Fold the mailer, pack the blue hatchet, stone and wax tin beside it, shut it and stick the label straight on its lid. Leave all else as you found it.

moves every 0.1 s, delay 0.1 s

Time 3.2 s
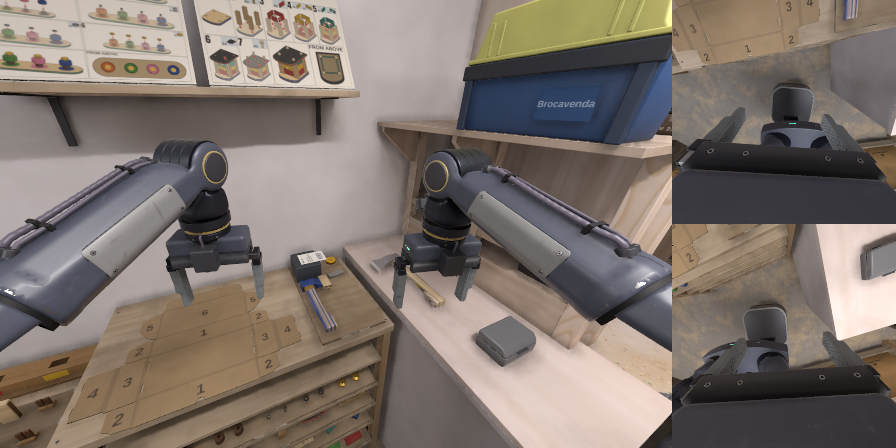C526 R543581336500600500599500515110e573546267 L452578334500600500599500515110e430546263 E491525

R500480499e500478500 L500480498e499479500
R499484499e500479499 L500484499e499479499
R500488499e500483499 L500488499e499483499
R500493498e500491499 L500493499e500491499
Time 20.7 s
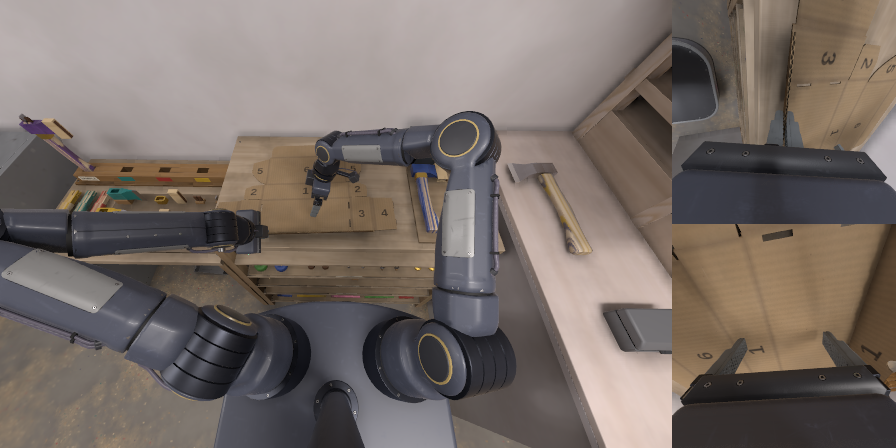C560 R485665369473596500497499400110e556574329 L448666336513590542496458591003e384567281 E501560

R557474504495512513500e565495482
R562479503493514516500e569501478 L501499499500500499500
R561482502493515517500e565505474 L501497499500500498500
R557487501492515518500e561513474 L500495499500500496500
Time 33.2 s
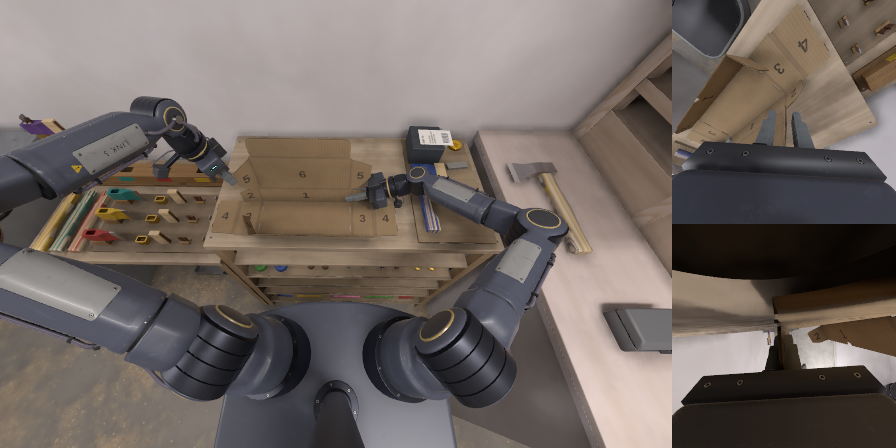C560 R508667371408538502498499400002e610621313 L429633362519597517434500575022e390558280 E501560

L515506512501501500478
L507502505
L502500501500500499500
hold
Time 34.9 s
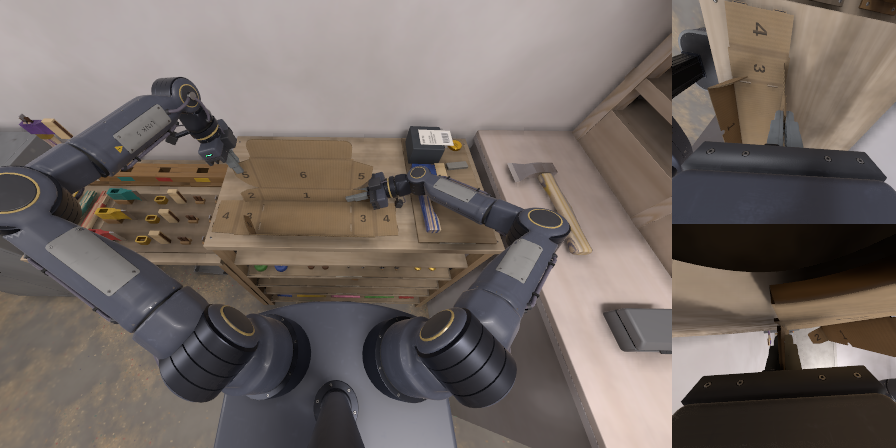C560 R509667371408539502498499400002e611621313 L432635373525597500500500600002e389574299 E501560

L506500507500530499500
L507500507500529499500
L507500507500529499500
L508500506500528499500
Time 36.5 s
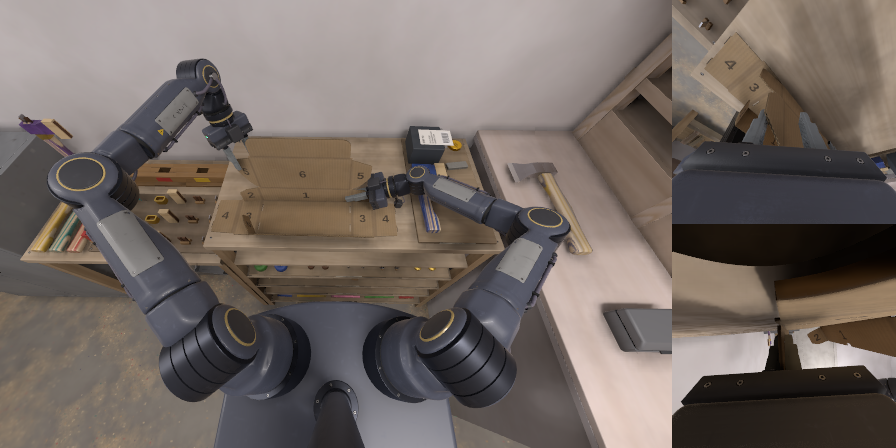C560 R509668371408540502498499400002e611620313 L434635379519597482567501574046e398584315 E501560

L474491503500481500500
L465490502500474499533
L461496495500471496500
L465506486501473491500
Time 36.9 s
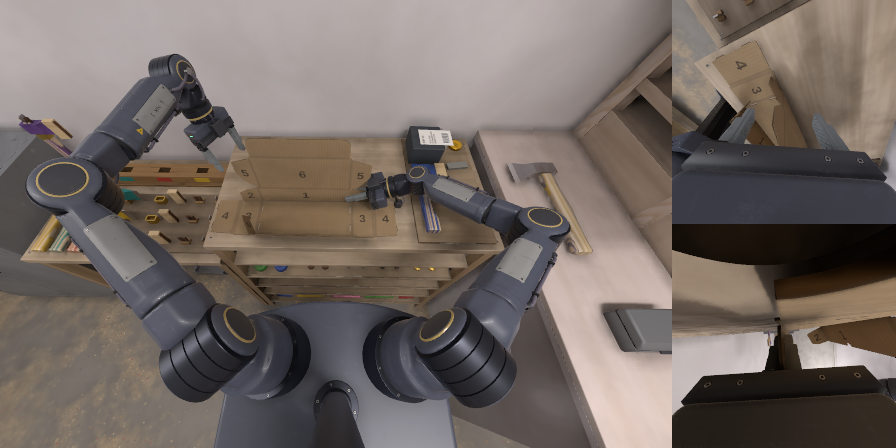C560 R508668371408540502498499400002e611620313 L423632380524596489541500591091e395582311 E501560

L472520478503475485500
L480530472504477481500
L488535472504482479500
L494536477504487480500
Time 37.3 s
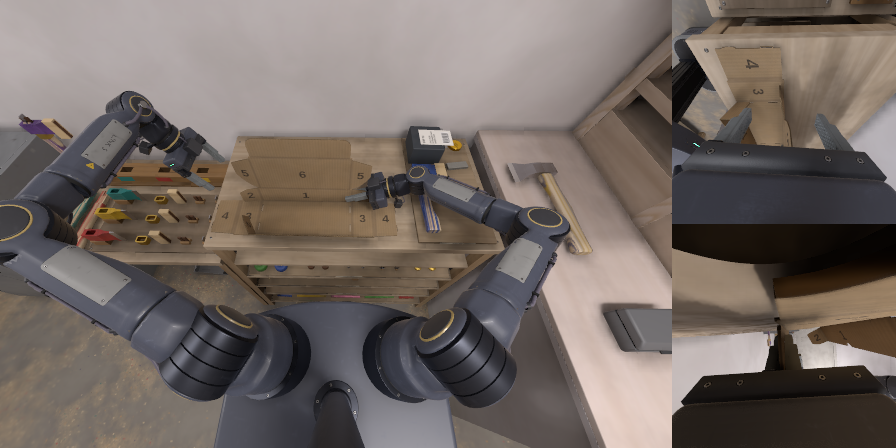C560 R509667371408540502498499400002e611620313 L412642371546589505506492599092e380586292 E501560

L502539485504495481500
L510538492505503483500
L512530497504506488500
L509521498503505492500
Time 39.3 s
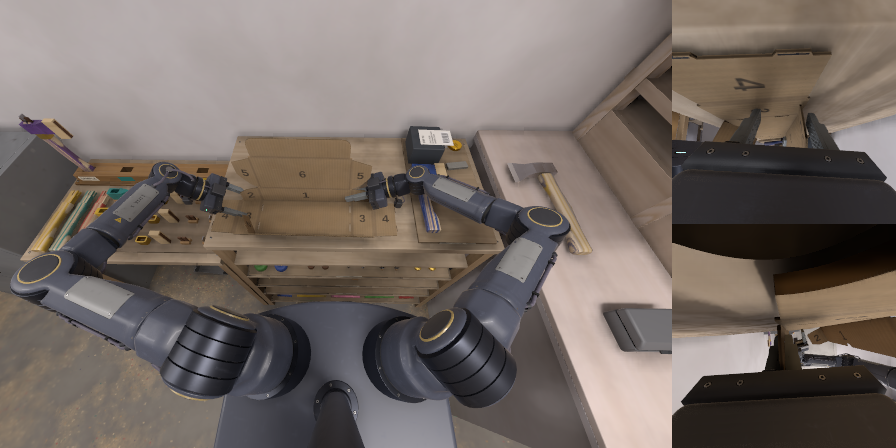C560 R509668371408540502498499400002e611620313 L427669365572568510502483599065e371614283 E501560

L500501492500500500487
L500501491
L500501491
L500501491
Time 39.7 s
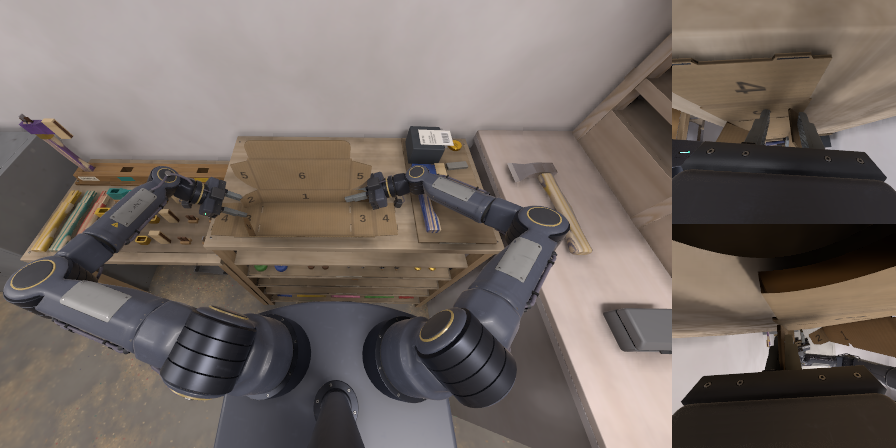C560 R508668371408540501499499400003e610620313 L427670362573568510502483599040e370614281 E501560

L500500491500500501516
L501496493
L502490494500500501530
L505488494498499502500
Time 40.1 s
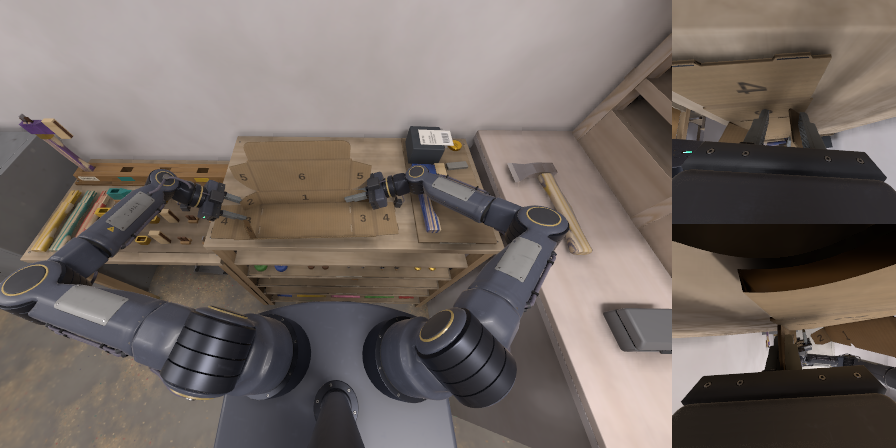C560 R509668371408540500499499400003e610620314 L427669359572568511501483599050e370613278 E501560

L506491492496496503500
L506494490495494504500
L505495489495494504500
L504496493496497503500
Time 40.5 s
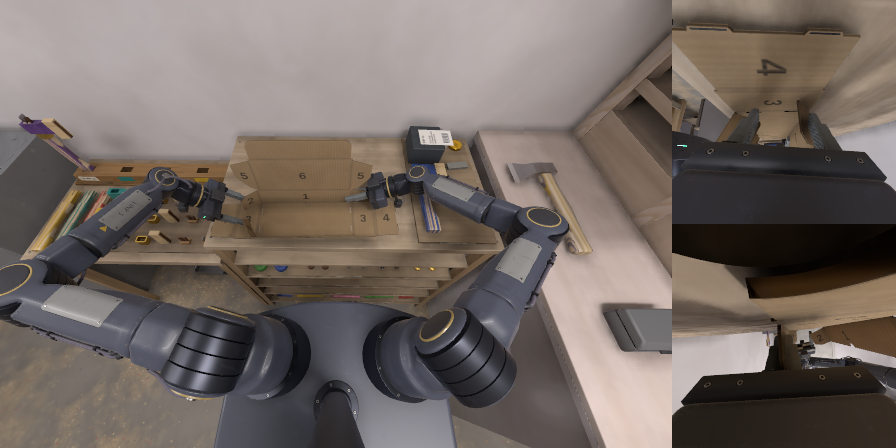C560 R509668371408539501499499400003e611620313 L429666356568572511495489599070e369607276 E501560

hold
L501499499500500500500
hold
hold
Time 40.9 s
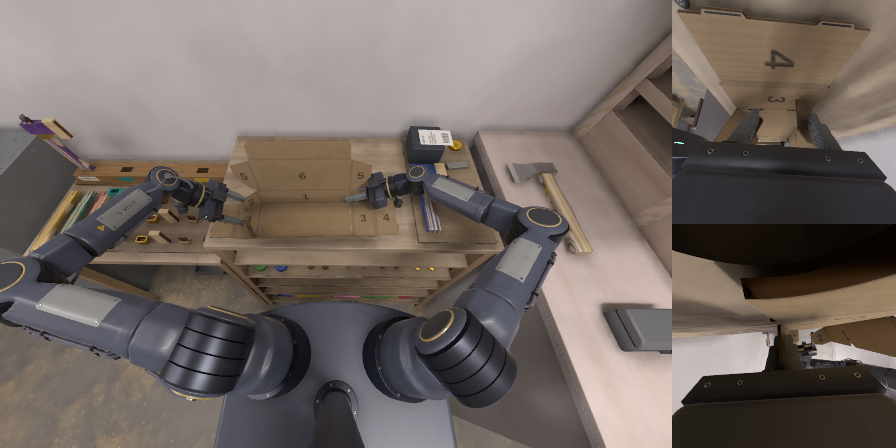C560 R509668371408540501499499400003e611620313 L430665355567574511494491599070e369604276 E501560

L506498496502499500496
L512498494505497502500
L520499495506497509500
L526500498506497516515
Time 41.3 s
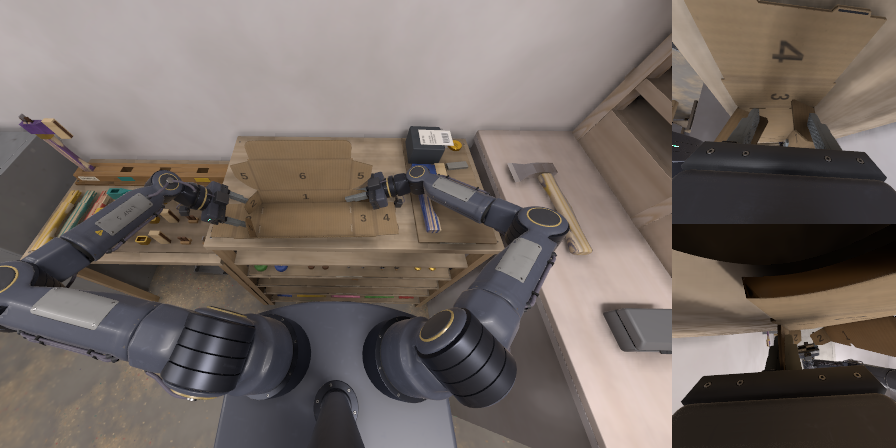C560 R509668371408540501499499400003e611620313 L433665354564575516491487599067e369603274 E501560

L530501500504498523500
L530502501502499527500
L527501502500501524500
L523500502498501518500
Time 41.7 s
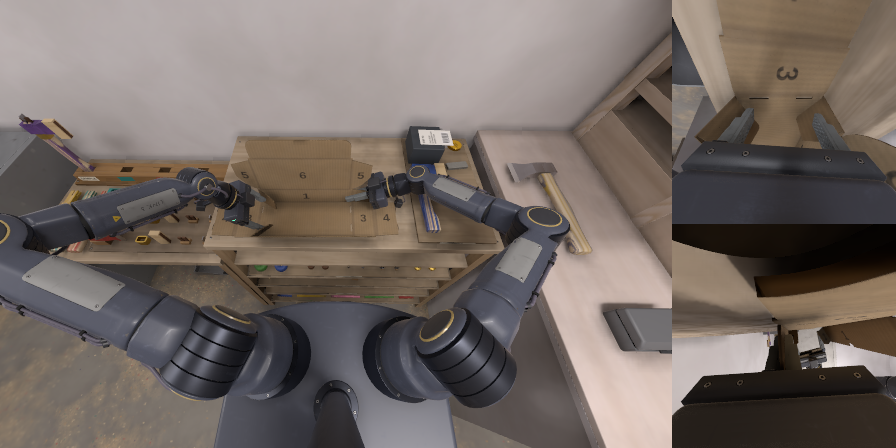C560 R509668372408540501498499400003e611620313 L444666354536591520495480598085e377582284 E501560

L515499501498501511500
L508498500499501506490
L499498500499500502490
L492496500500500498490
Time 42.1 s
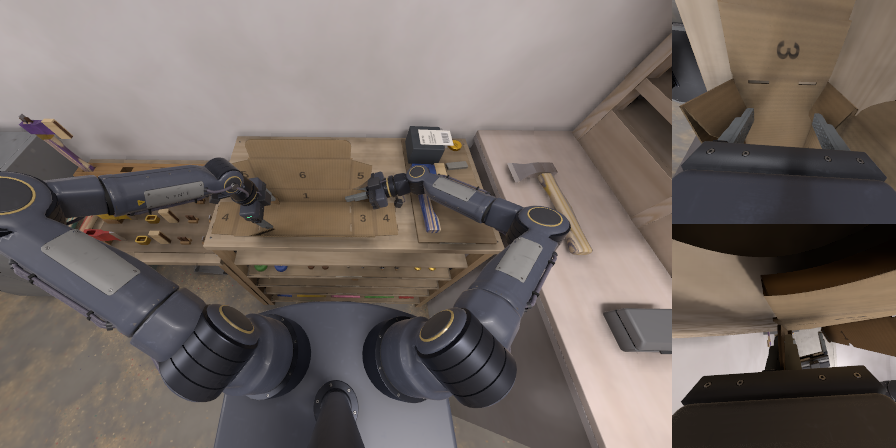C560 R509668371408540501498499400003e610620313 L449666355523596518499482598085e387573295 E501560

R499500499 L478492501501499491490
L464488501502499486491
L453483501502499484500
L451481501502500485500
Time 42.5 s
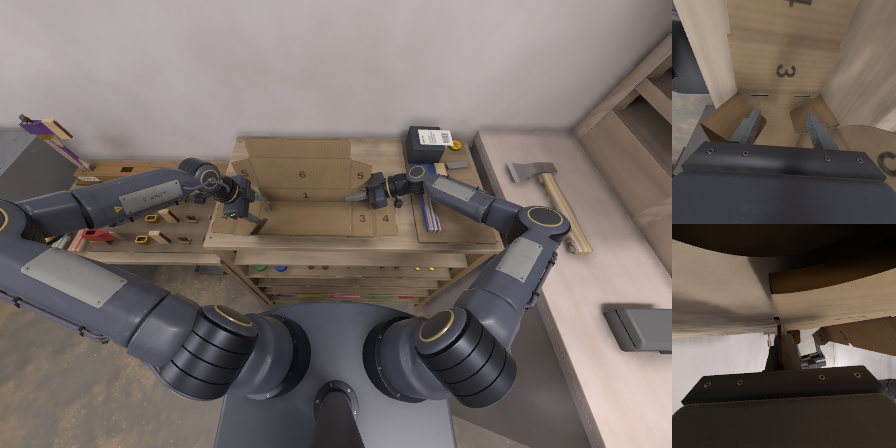C560 R509668371408540502498499400002e610620313 L439662356535592519495481598066e381576286 E501560

L456482501502500488500
L466485501501499491500
L480490500
L493496499500500498500
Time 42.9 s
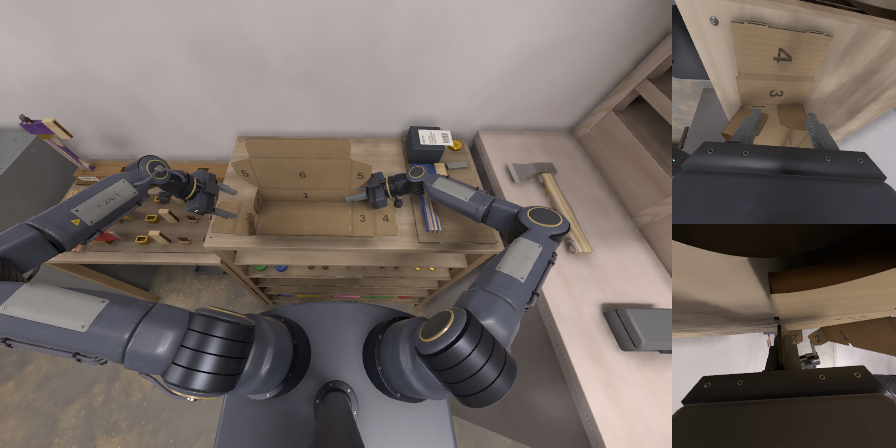C560 R509668371408540502498499400002e611620313 L422656356549584522491480598066e372586271 E501560

hold
hold
R500500499501500501500 L493498491498501500540
R501500499501500502500 L483497480495503499540
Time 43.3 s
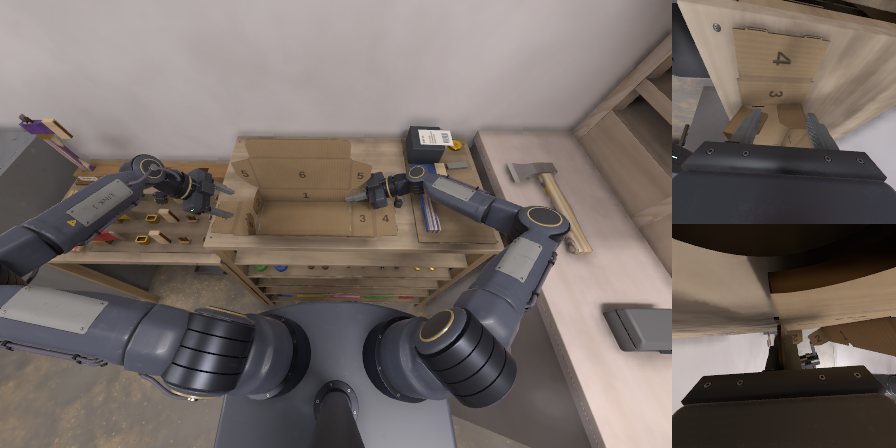C560 R509668371408540501498499400002e611620313 L421655356550584521491481598066e372587270 E501560

R501499499501500503500 L472495467492504497540
R501499499501501504500 L464494459490505496540
R501499499501501505500 L459495456490506496534
R501499499501500505500 L460499459491506497500
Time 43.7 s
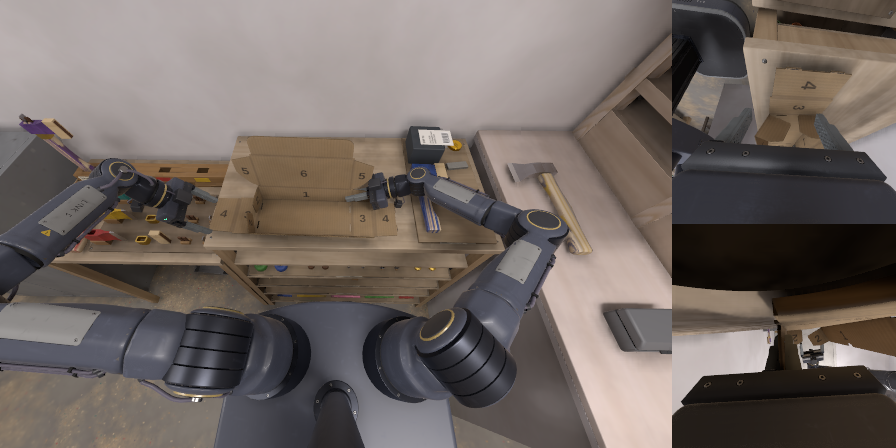C560 R509667371407537502498499400002e611622313 L409653342554584508496492600098e371587262 E501560

R501500499500500505500 L463510467494504498500
R501500499500500505500 L471520477
L488528487498500500500
L505529494
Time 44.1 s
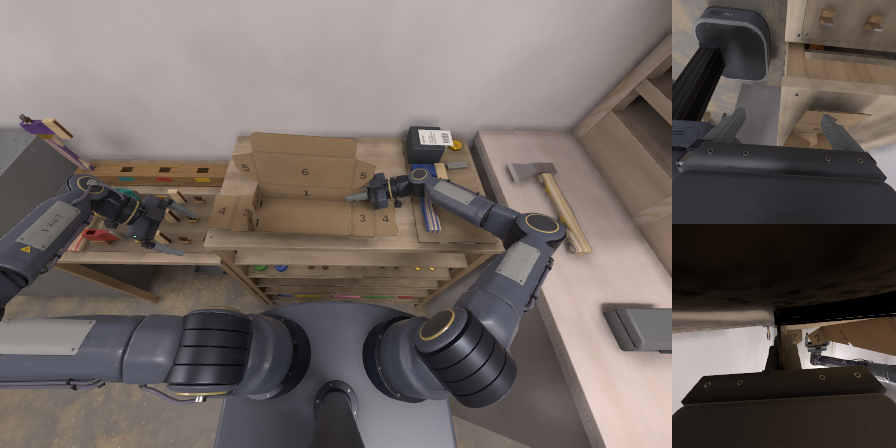C560 R509667372406533502498499400003e612624312 L395659331557582500501499600110e369590255 E501560

L517526498
L519522499
R501502499501500501500 L517514499
R501502499501500500500 L514505499
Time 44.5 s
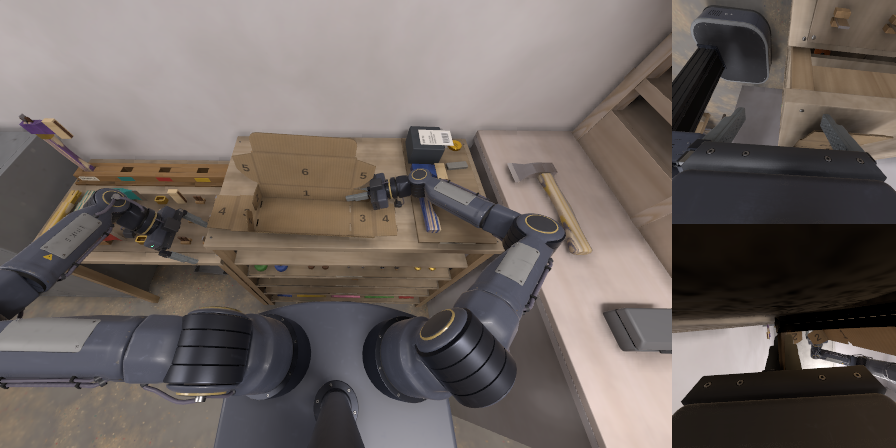C560 R509667372406533501498499400003e611625312 L400669330557582499501500600110e368595256 E501560

R500502499501500498500 L513495499501499500500
R498501499501500497500 L516488500503497500500
R496501499501500497500 L522482500506492501500
R497501499501500497500 L527479500508488504500e508471479
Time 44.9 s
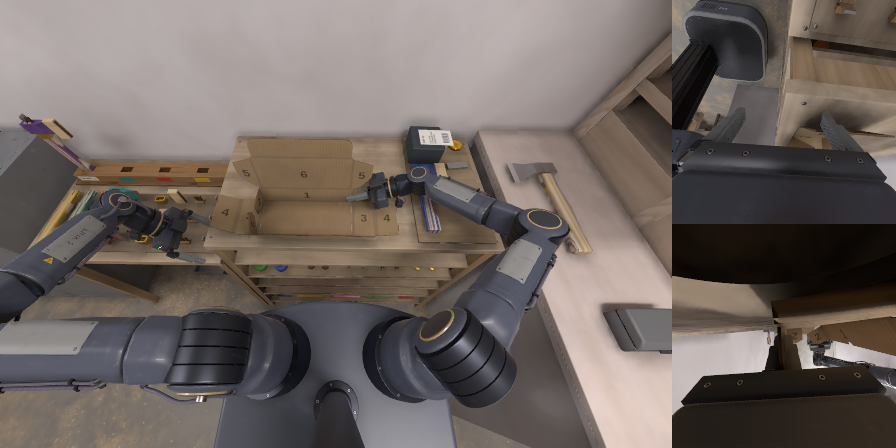C560 R510667372408538502498499400003e611621313 L405667330556583504496498600110e368594254 E501560

R497501498500500496500 L531477500511485508500e514460477
L529479501512483512500e521449482
R499501498501501496500 L529481501512483516500e532434495
L528485502511485518500e544425514
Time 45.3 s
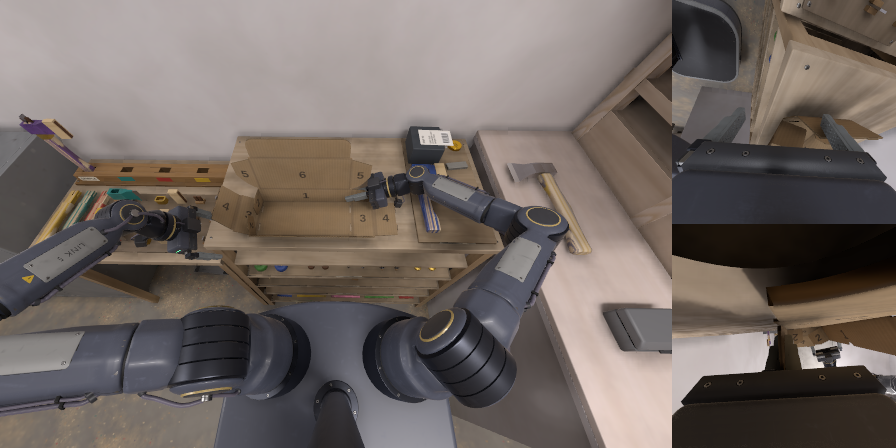C560 R509668372408540501498499400003e610620314 L417659331540587529474480595110e374578245 E501560

L524490502508489516500e547434524
L519494501505493513500e544450527
L515496500503495511500e542460528
L515495500503496511500e543465528
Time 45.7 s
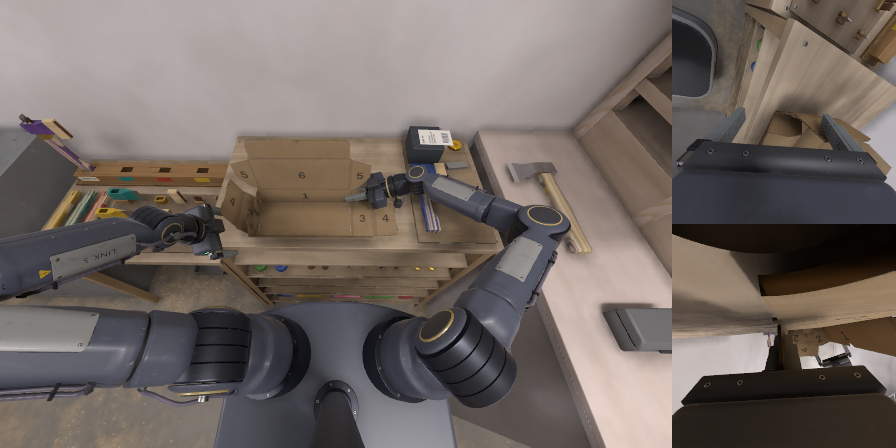C560 R508668371409541502498499400003e610619314 L426655332515589542467464587110e392551253 E501560

L518496499503496510500e531479524
L522497500503496510500e509496522
L524499502504496509500
L522501506504496508500
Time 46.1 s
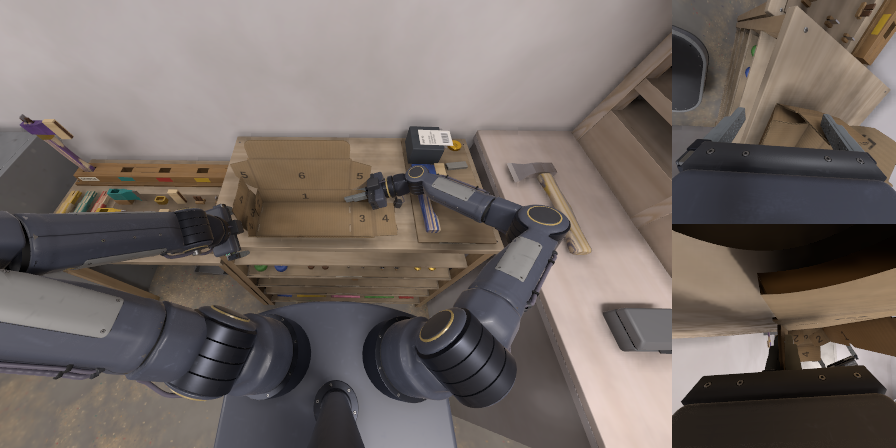C560 R508668371409541502498499400003e610619314 L434654332499589546468456584110e405541263 E501560

R500500500 L517502512504497507500
L511502520503497506500
L504501525501497505500
L501500526498499504500
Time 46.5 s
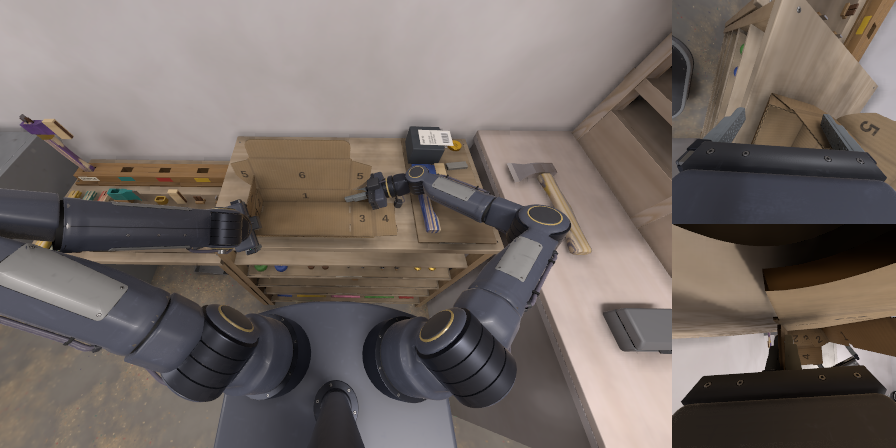C560 R508668371409541502498499400003e610619314 L440655338488586550469449580110e398550278 E501560

L500499526496500503500
L501498526496500502500e499511519
L501498525497500502500
L501498521
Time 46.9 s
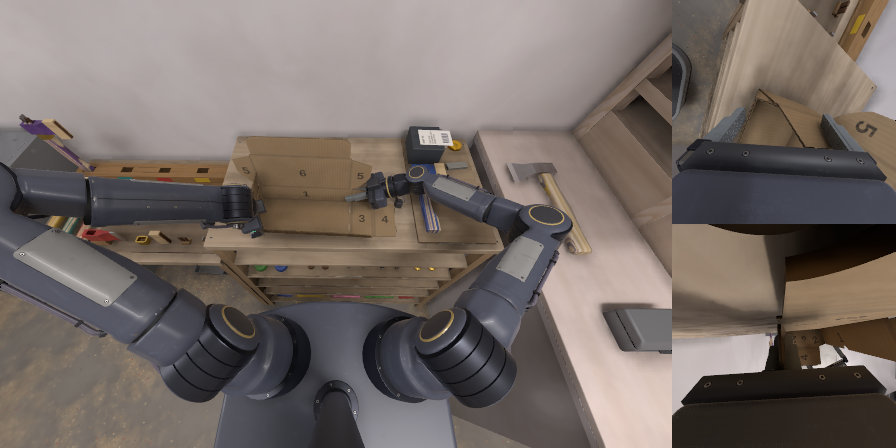C560 R509668372409542503496500400003e610618314 L440655349484588545470452582110e398555288 E501560

R498500497500498500500 L501499514499501500500
hold
hold
hold
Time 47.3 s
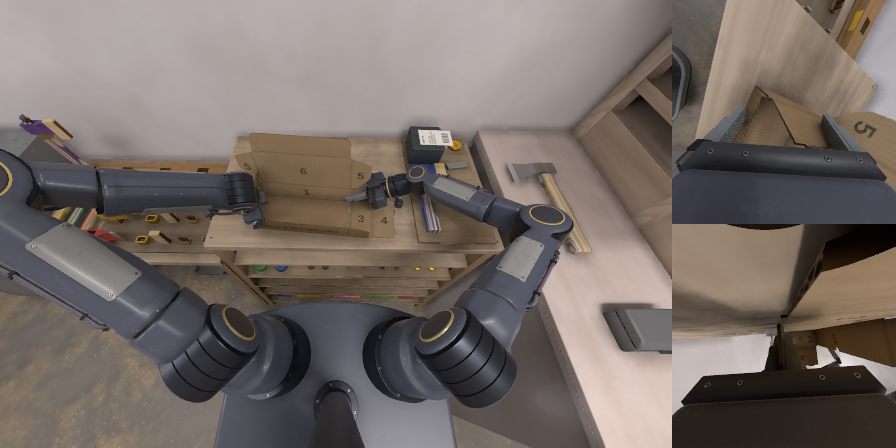C560 R509668372409542504495500400003e611618313 L440655354483588544471453584110e398557291 E501560

L504499500
L507500500
L513501500499500499500
L518502499497500498494
L522504499493501496500
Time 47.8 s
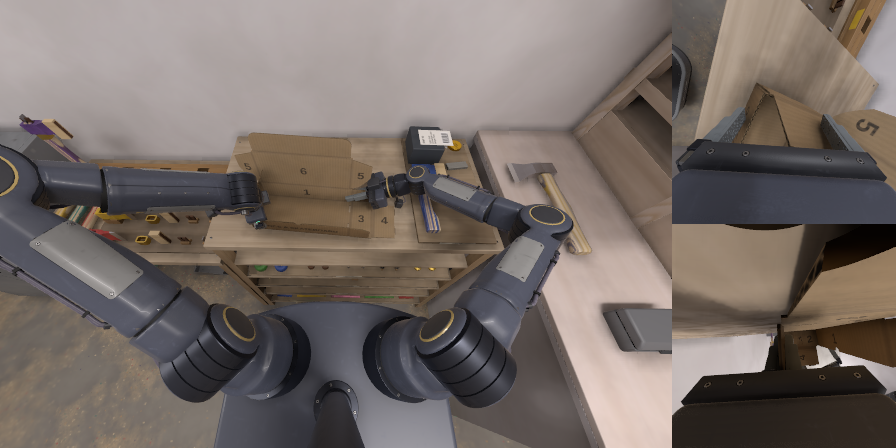C560 R509668372409542504495500400003e611618313 L442655354483589543471454584110e398558294 E501560

L521507499489501495486
L518511497484501493500e497520518
L513514496482500492500
L508514496485500493500
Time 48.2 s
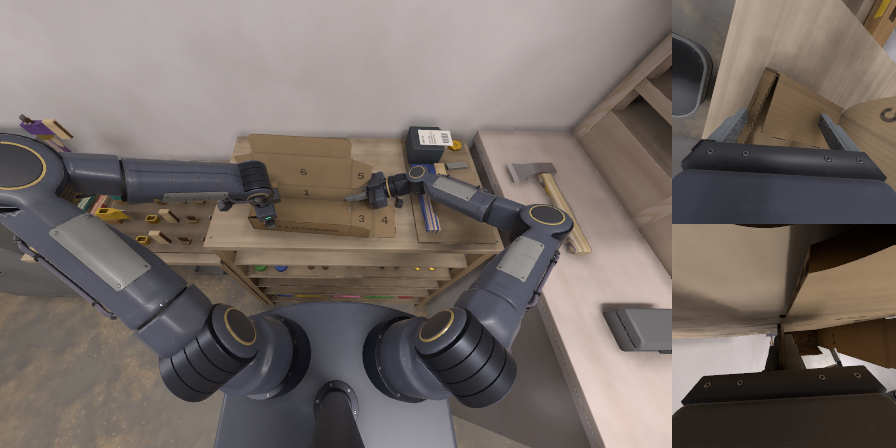C560 R509668372409542504496500400003e610618314 L449658353488595529469469590098e399562300 E501560

L503512496490500495500
L501508497
hold
hold
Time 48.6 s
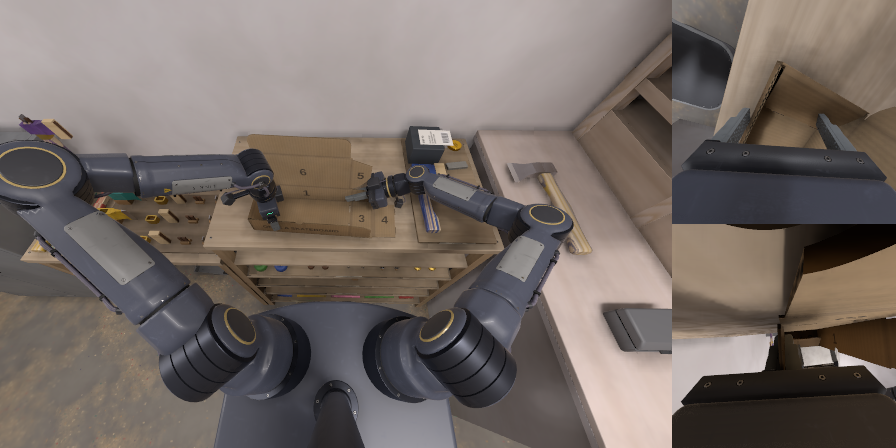C560 R509668372409542503496499400003e610618313 L451662352494599513468485594096e398568304 E501560

hold
L497504497499505499514
L495506496499510499500
L494508495500516498500
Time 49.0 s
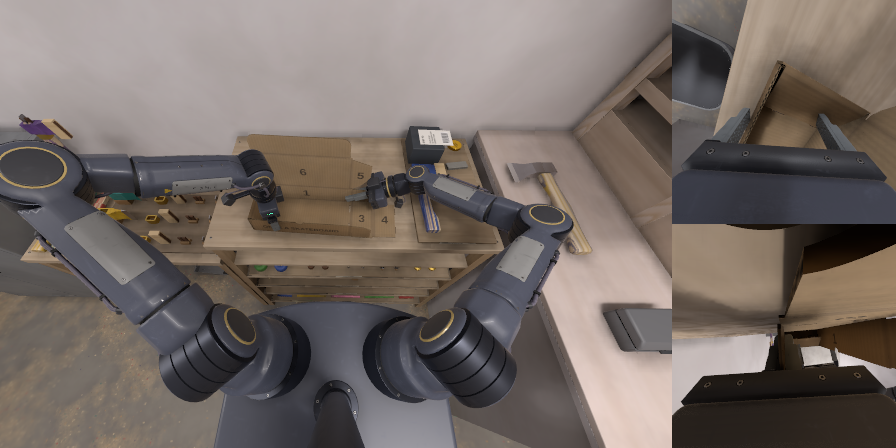C560 R509668372409542503496499400003e610618313 L451662352494599514470485594096e397568304 E501560

L492509495500521498500
L488508496500525500500
L485506498501528503500
L484504499502531505500e488507491
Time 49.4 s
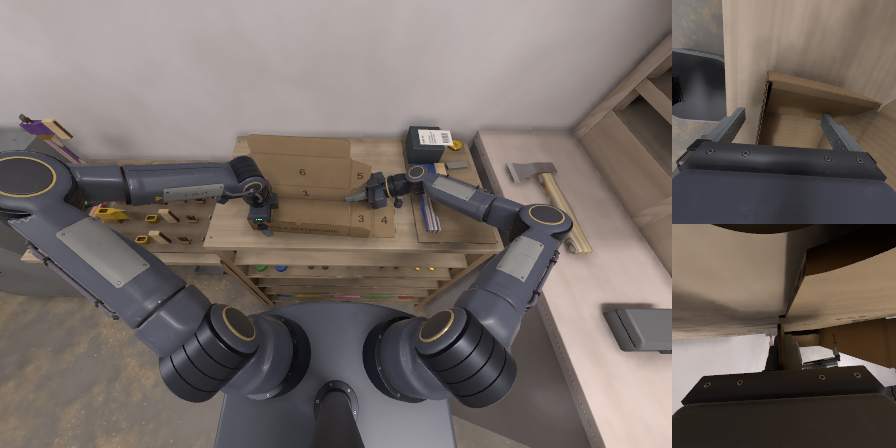C560 R508668372409542503496499400003e610618314 L448665351499599515497485599110e393570301 E501560

L483503500502532505490
L483503501502531506500
L485503503503530506500
L488502506504530507500
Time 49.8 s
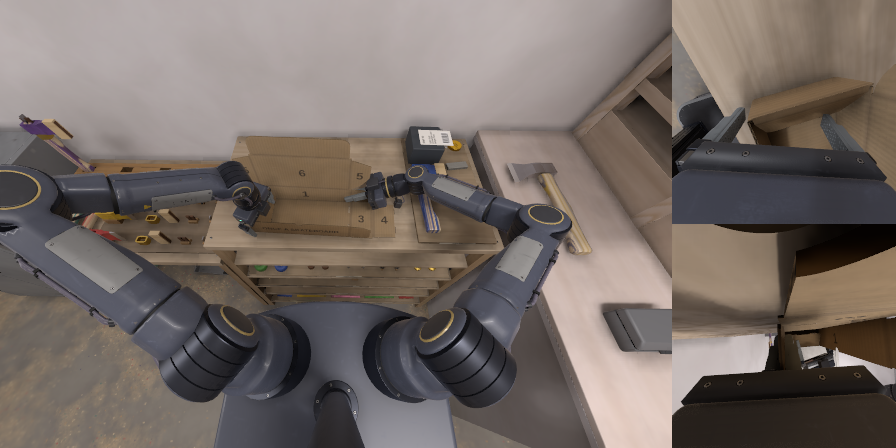C560 R508668371409542503497499400003e610618314 L442667351500598519542483589107e389572297 E501560

L489502510505531508500e494506497
L490502512506531508500e494507497
L491502513506530508460e495507498
L495501513507529509460e497505500
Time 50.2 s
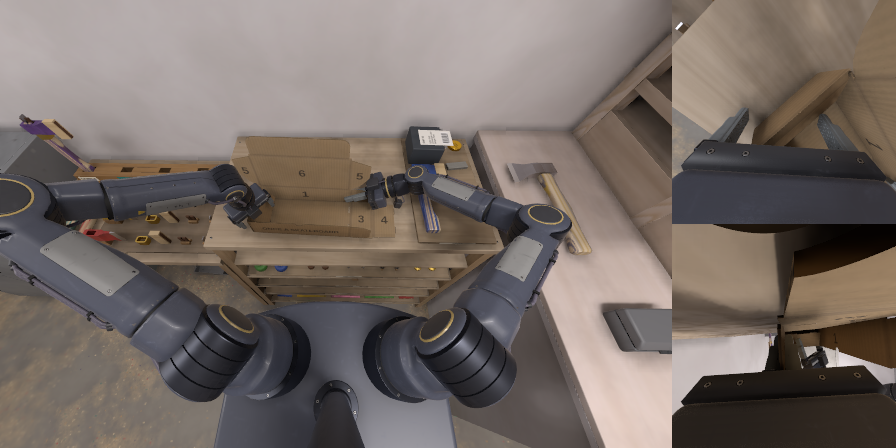C560 R508668371409542502497499400003e610618314 L438668355500597526578484561100e386574294 E501560

L498502513508529510469
L503502512510528511500
L507502512511526511500
L509501511510523509500e501505506
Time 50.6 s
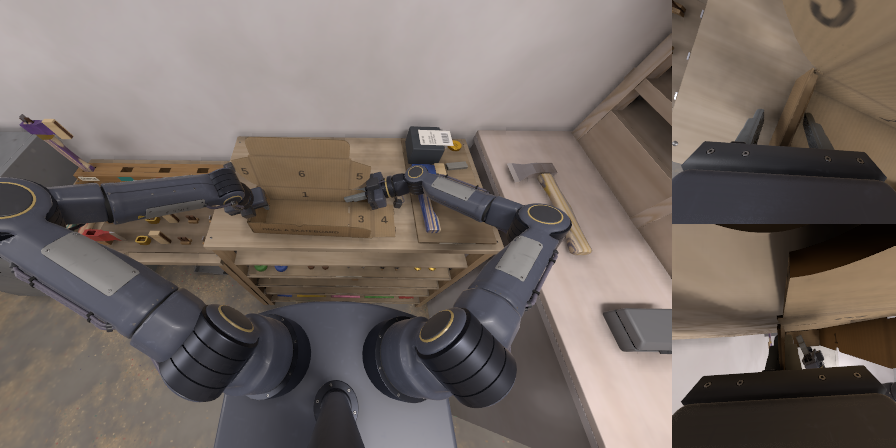C560 R508668371409542502497499400003e610618314 L437669361500593537597491522056e386575294 E501560

L508501508507518507460e500506505
L504500504504510504460
L501499502502503502466
L499498500501500500500
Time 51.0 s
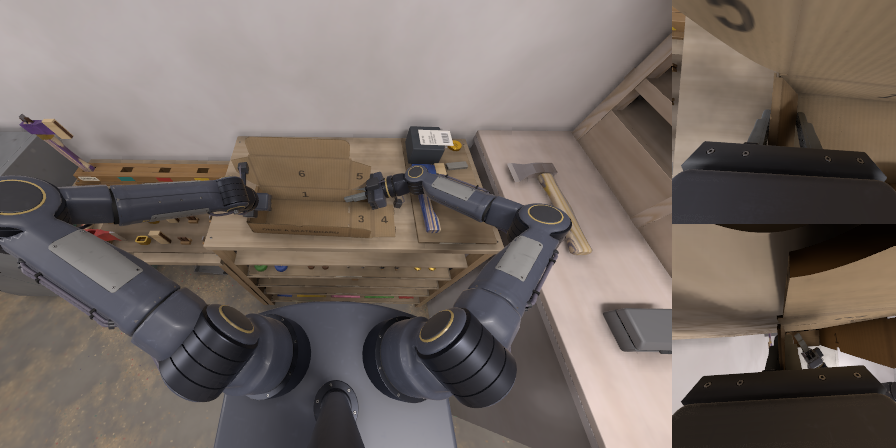C560 R508668371409542502497499400003e610618314 L440670365502589546600501495030e386577296 E501560

L499499500
L500499500502500501500
L501499500
L501500500504500501500
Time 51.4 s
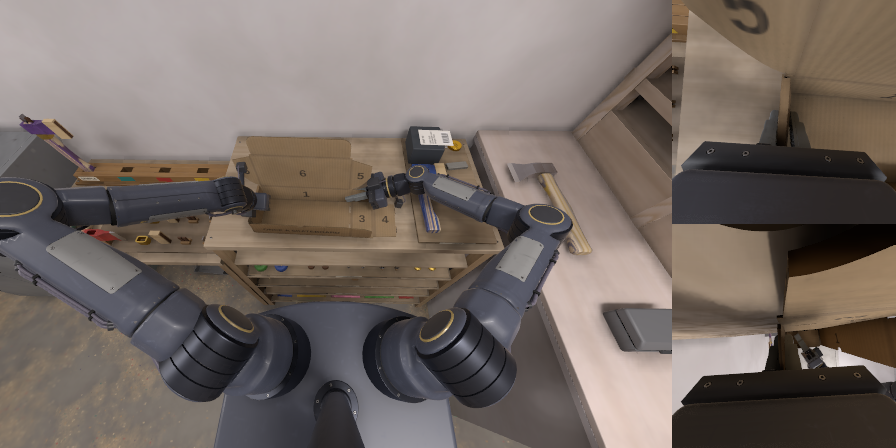C560 R509668372409542502497499400003e611618314 L439669365502588548600500495014e385577295 E501560

L502501500507499500500
L502502500508499500500
L502503499507500500494
L502503499504500500500
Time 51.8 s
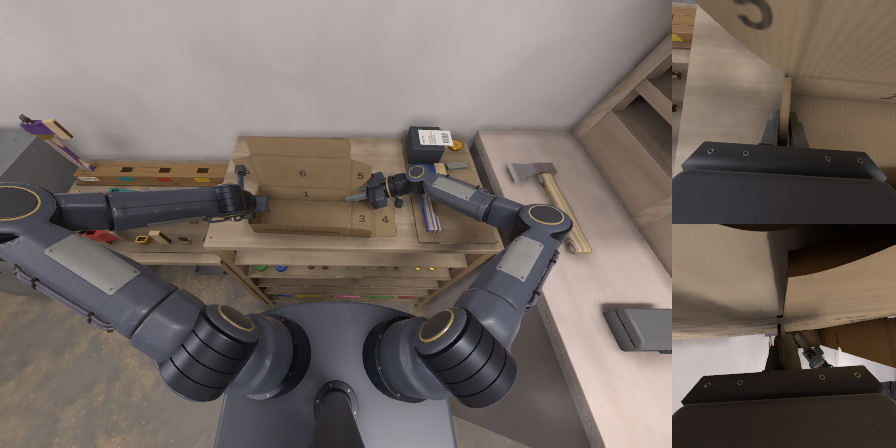C560 R509668372409542502497499400003e610618314 L438669365502584554600501495012e384578294 E501560

hold
hold
hold
hold
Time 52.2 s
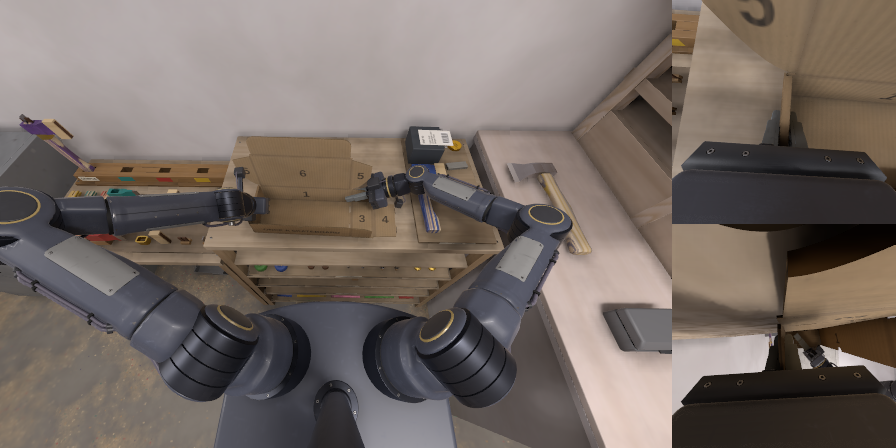C560 R509668372409542502497499400003e610618314 L438669366502582557600501495010e383579294 E501560

L503504498
L503507498
L504511498
L504511498500499500504
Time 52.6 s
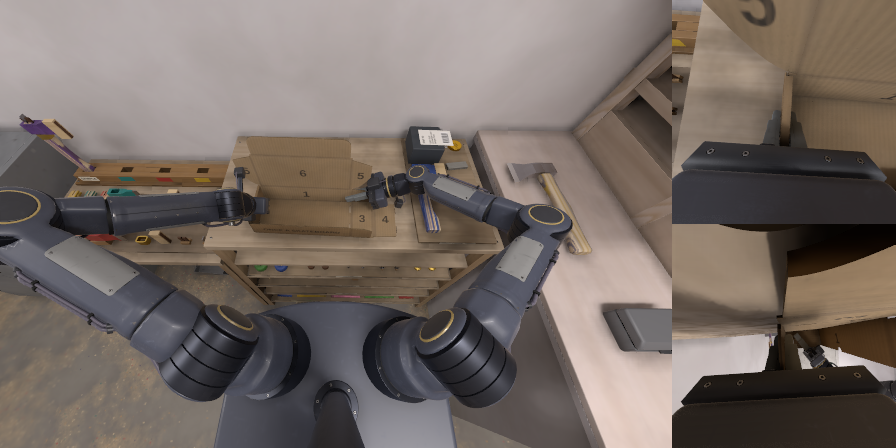C560 R509668372409542503497499400003e610618314 L438670366502582557600501495009e383580294 E501560

L504510498
L504512498
L504514498
L503513499502499500496
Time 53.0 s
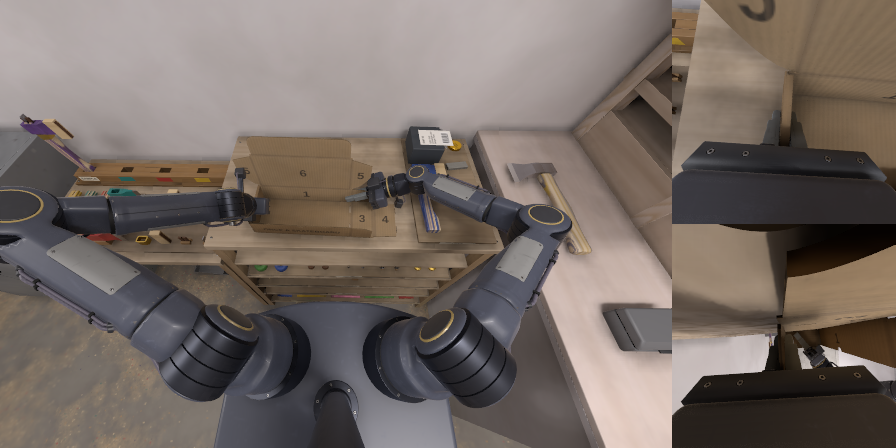C560 R509668372409542503497499400003e610618314 L438671366502583556600501495014e383580295 E501560

hold
hold
hold
hold
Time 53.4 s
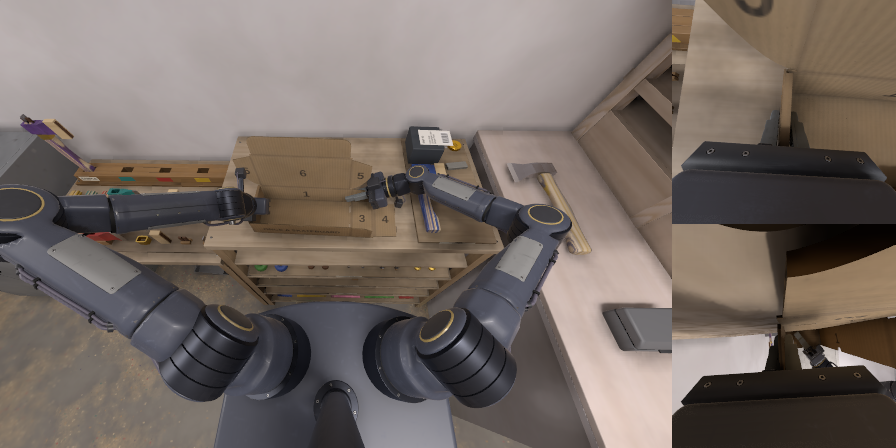C560 R509668372409542503497499400003e610618314 L438671366503584555600500494013e383579295 E501560

hold
hold
hold
R498500499501499500540 L503508500
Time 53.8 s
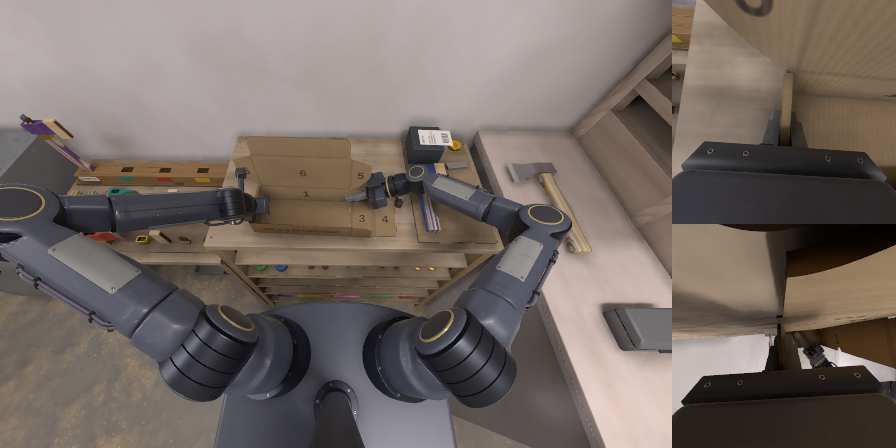C560 R509668372409542503497499400002e610618314 L438671366502584555600501495010e384579295 E501560

R500499499501499500540 L503505500504499500489
R508494499501500499540 L503504500504499500500
R520490499501501498540e510489491
R533489499501503493540e515478485 Le493516501
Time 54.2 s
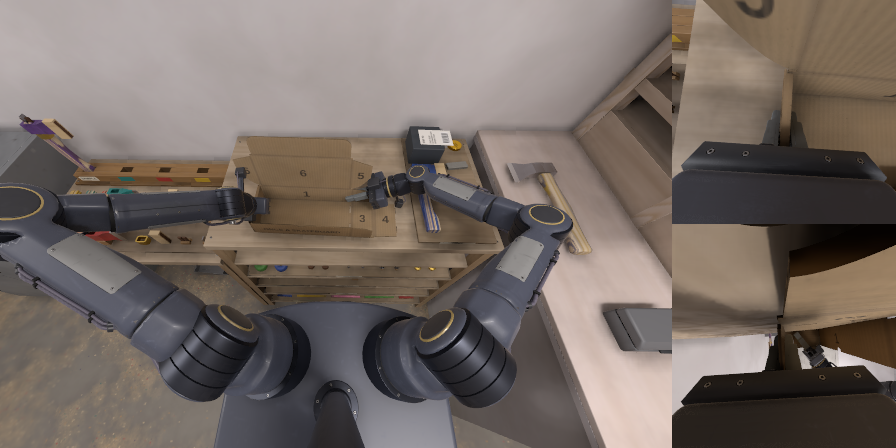C560 R510667372410543503497499400003e611617313 L439671365503584555600500495010e384579295 E501560

R538493495501504488540
R529496485503506486538
R515501473505508485500
R497502468506509483500
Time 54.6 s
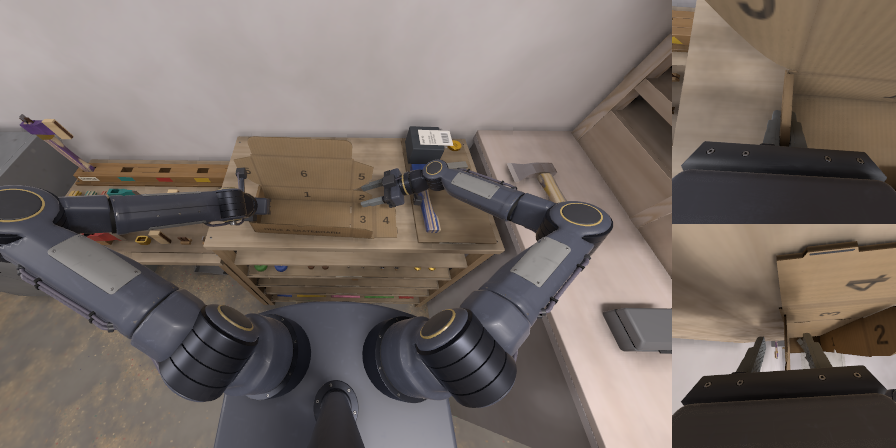C560 R523665369417555509491502400061e617605306 L439671365502583556600501495009e383580295 E501560

R485502468506508481500
R476501477504505481500e453429516
R472500486502503481500e437435521
R470499494500501482500e426445521
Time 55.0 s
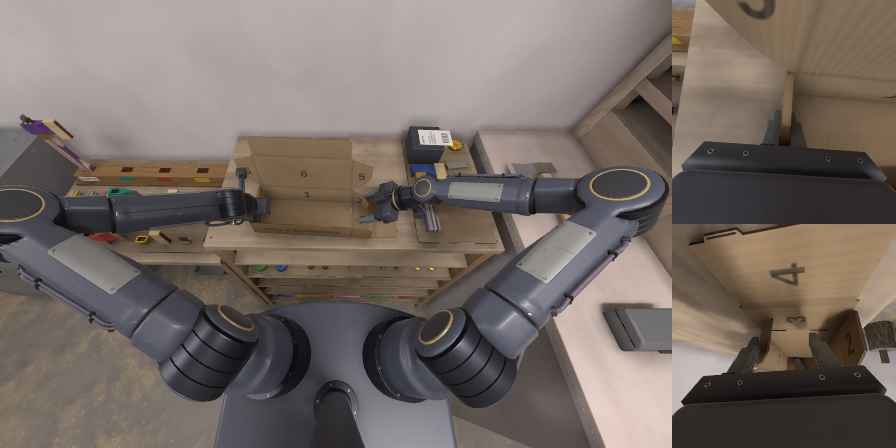C560 R519666358435573522482514403070e608577307 L439671366502583556600501494009e383580295 E501560

R468499498499499482500e421453518
R486498501499498489500e456476507
R516498499499498500500e516503493
R546499498499499509500e562524479
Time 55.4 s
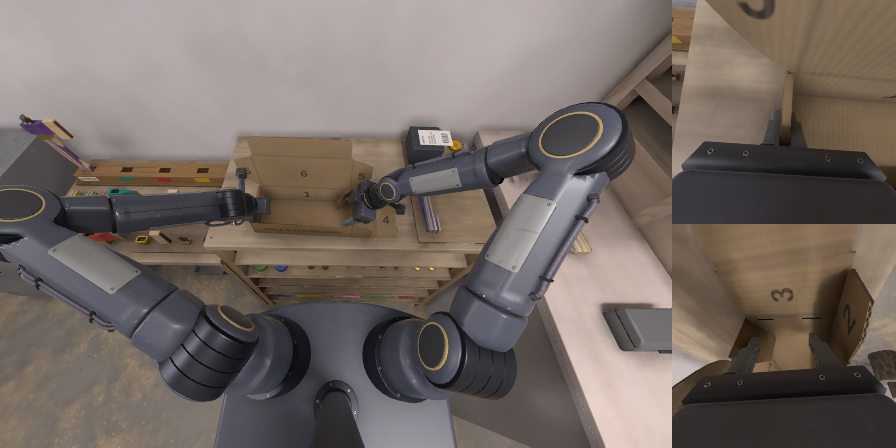C560 R509665356453585522485517403070e582559312 L439671365502583555600501495009e384580295 E501560

R558499496498498513500e573532470
R552499491497497512500
R541500483496496510500
R526502473496496507500
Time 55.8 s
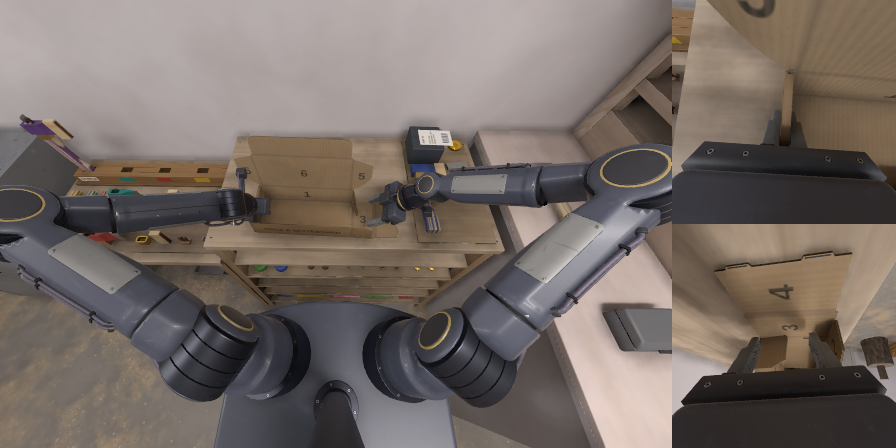C560 R529665354441578519485512402070e607569301 L439671365502583555600501495009e383580295 E501560

R509502464498498505500
R491501465
R475500477
R469500496
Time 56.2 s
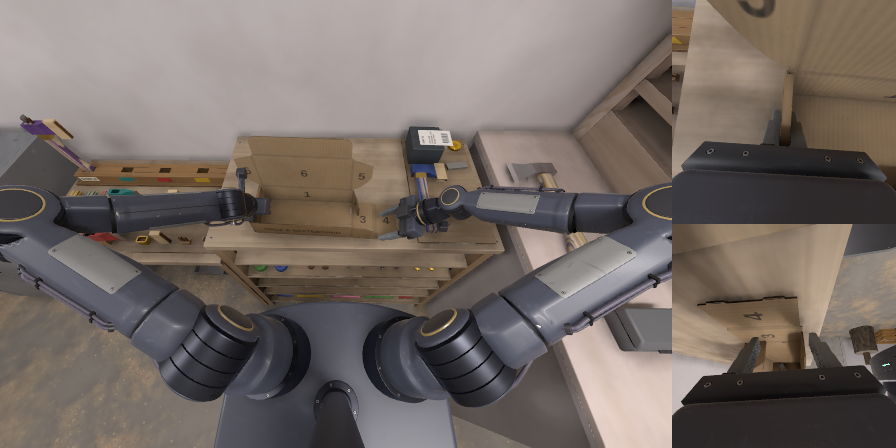C560 R535666343434574514488508401070e616573291 L439671366502583555600501494009e383580295 E501560

R474500514
R483499528501501500500
R490498536503503500500
R487498534504504497497e481499520
